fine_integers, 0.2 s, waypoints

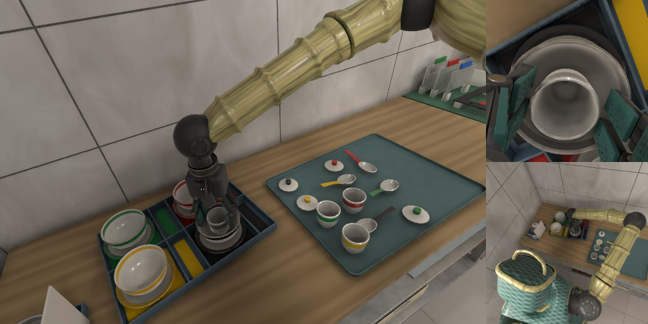R 708 -2 85, 0 -1 -100, 71 70 0, 66. Base. Camera 299 162 559, 68 -43 -59, -60 -79 -11
70798,-233,8453,12068,28913,-118,6602,0,0,0

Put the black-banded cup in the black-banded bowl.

70241,-1013,10461,12076,28925,-4,6649,56,8,-1
